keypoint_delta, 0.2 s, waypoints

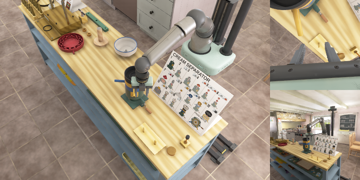R 39 1005 735, 0 100 -5, 100 0 1, 49. Base. Camera 2049, 0 80 60, 100 0 0

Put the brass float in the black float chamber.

R528521467495500487504500491 B500500500
